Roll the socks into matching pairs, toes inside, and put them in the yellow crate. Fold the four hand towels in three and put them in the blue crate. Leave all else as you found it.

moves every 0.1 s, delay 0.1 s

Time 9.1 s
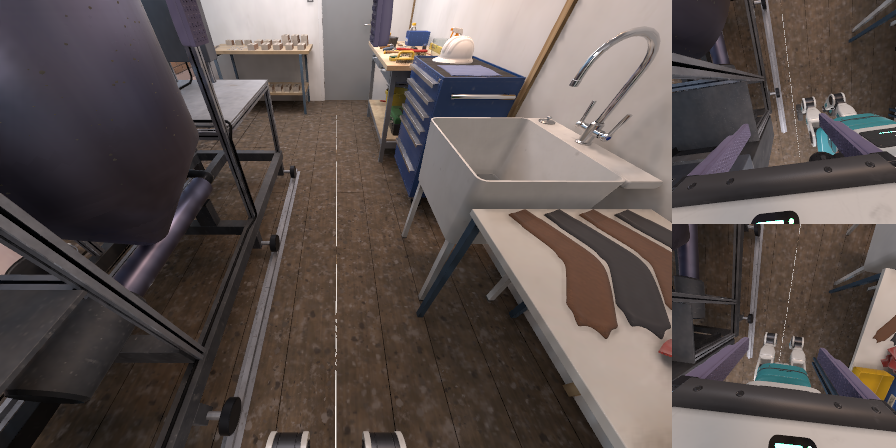C545 R491508306500600500600500501128e547476267 L415508282500600500600500501128e395476215 E500545

B564500500
B564500501
B563500501
B561500500
B556500500
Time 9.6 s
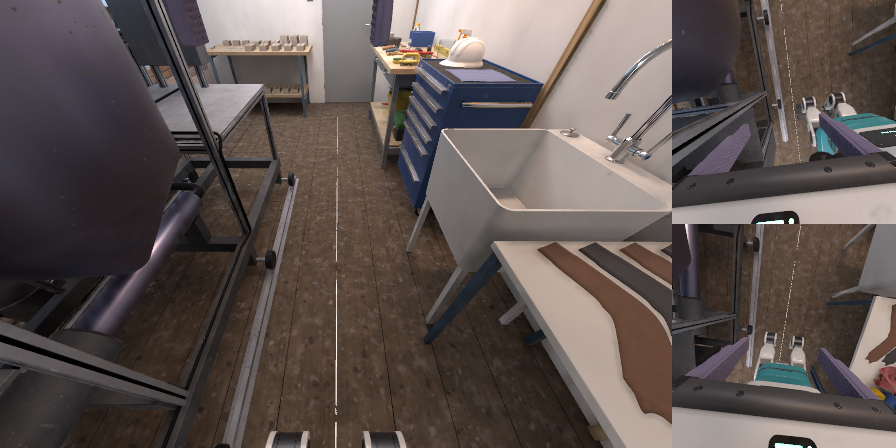C545 R491508306500600500600500501128e547476266 L415508282500600500600500501128e395476215 E500545

B549500500
B542500500
B533500500
B523500500
B512500500
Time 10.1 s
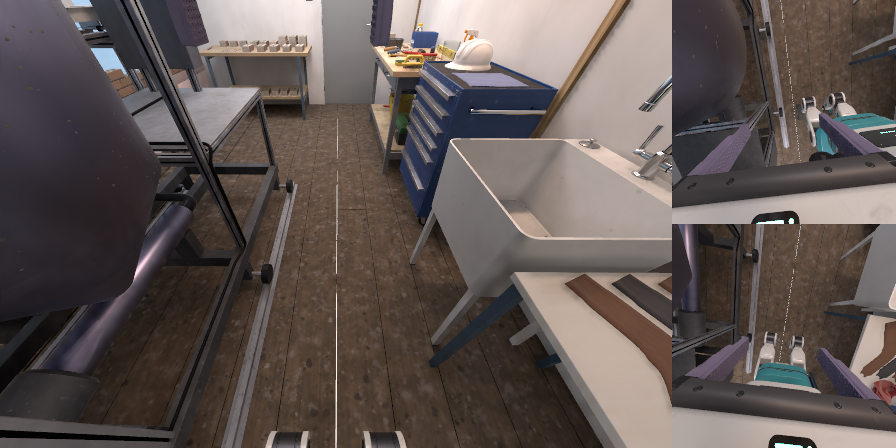C546 R491508306500600500600500501128e547476268 L415508282500600500600500501128e395476217 E500545

B504500499
B501500495
B503500488
B506500480
B508500474
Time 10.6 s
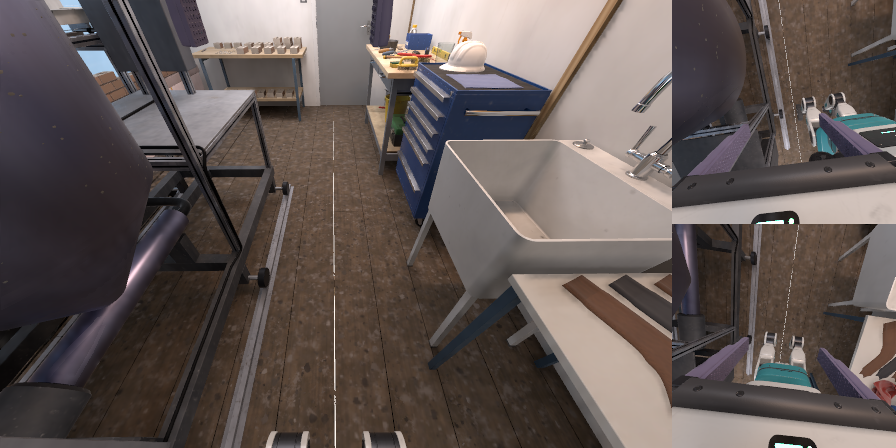C545 R491508306500600500600500501128e547476270 L415508282500600500600500501128e395476219 E500545

L501500501 B509500468
B511499461
R501500500 B513499455
B514499450
B515500445
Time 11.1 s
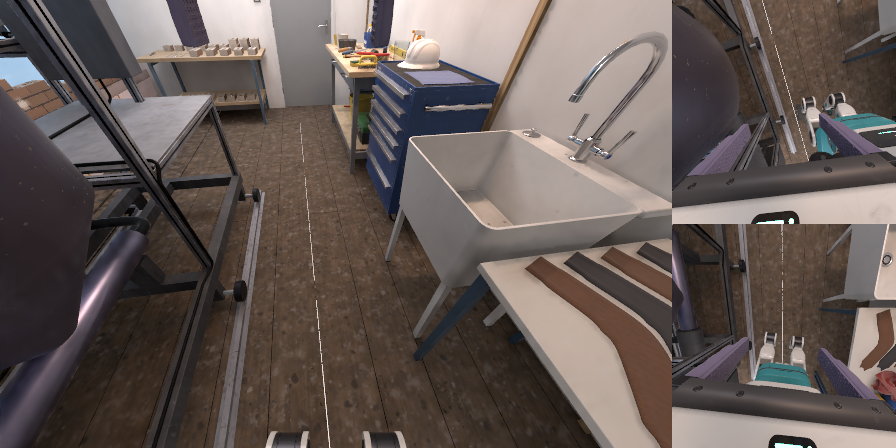C545 R491508306500600500600500501128e546476270 L415508282500600500600500501128e395476216 E500545

L500500500 B517499440
B518499435
B519499431
B520499428
B521498425
